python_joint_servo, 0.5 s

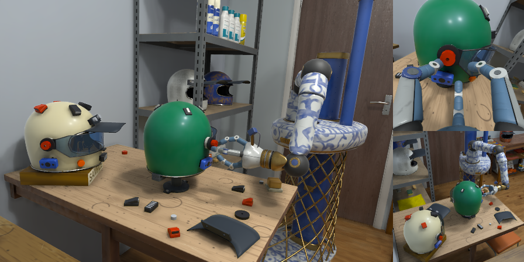R joints -34 76 -8 79 104 -89 79, 595 11 171, 35 -94 0, -91 -33 -26, 51, tips 0 -41 148, 25 15 147, -26 15 146. Torso joints 587. Base. Camera 1253 649 429, -63 -74 -21, -77 64 5
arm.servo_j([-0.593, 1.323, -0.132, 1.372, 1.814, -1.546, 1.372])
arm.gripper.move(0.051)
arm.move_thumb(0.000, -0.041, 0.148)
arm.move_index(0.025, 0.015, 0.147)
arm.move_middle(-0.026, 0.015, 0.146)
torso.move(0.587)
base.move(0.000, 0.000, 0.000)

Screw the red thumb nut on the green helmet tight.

arm.servo_j([-0.580, 1.321, -0.134, 1.275, 1.809, -1.562, 1.264])
arm.gripper.move(0.037)
arm.move_thumb(0.000, -0.020, 0.144)
arm.move_index(0.026, 0.015, 0.147)
arm.move_middle(-0.025, 0.014, 0.146)
